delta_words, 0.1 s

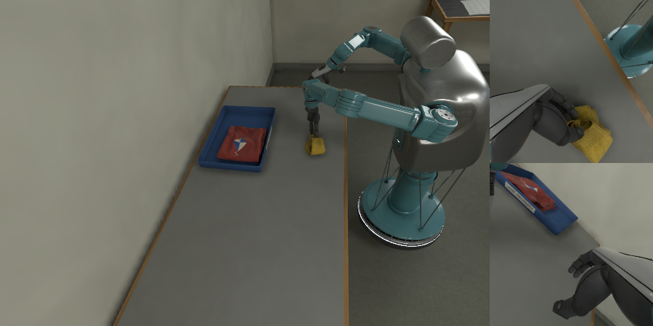R 290 865 1335, 0 100 -1, -97 0 23, 61, tips 15 9 124, 21 85 125, 4 84 125. L 230 918 1035, 0 61 -79, 0 -79 -61, 22, tips 15 -28 124, 21 -65 125, 4 -65 125. Base. Camera 962, -9 72 69, 99 12 0

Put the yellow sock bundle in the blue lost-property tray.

R open 1t500500500i500500500m500500500 L right 2 up 6 away 17 tipaway 1 ccw 1 close 1t500500500i500500500 B500500500
